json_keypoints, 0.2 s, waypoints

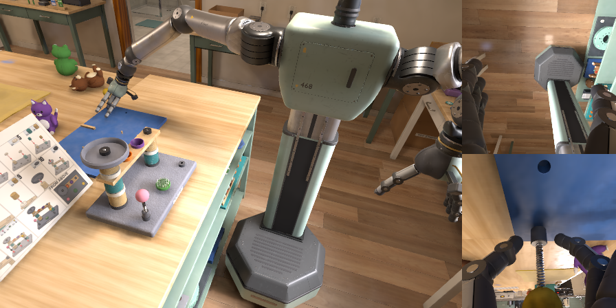R -9 -945 885, 9 -48 -87, 99 17 1, 38, tips 0 -29 145, 23 101 131, 0 27 147, -23 101 131. L 415 250 1151, 0 0 -100, 0 -100 0, 126, tips 0 76 145, 23 -74 147, 0 -74 147, -23 -74 147. Base. Camera 980 -34 1611, -75 -22 -63, -33 94 7
{"right": {"points": [-19.8, -887.8, 990.0, -38.0, -950.1, 885.0, 19.5, -940.5, 885.5], "thumb": [0.0, -29.1, 145.4], "index": [23.0, 101.0, 130.7], "middle": [0.0, 26.9, 146.5], "ring": [-23.0, 101.2, 130.5]}, "left": {"points": [415.6, 249.4, 1270.7, 415.4, 176.5, 1150.6, 415.3, 322.6, 1150.7], "thumb": [0.0, 75.7, 144.9], "index": [23.0, -74.0, 146.6], "middle": [0.0, -74.0, 146.6], "ring": [-23.0, -74.0, 146.6]}, "base": [0.0, 0.0, 0.000]}

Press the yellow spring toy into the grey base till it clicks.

{"right": {"points": [-18.3, -897.6, 983.9, -36.3, -960.2, 879.0, 20.7, -950.6, 879.4], "thumb": [0.0, -29.0, 145.5], "index": [23.0, 103.2, 128.5], "middle": [0.0, 26.6, 146.6], "ring": [-23.0, 102.8, 129.8]}, "left": {"points": [415.6, 250.8, 1270.4, 415.5, 177.7, 1150.4, 415.4, 323.8, 1150.4]}, "base": [0.0, 0.0, -0.001]}
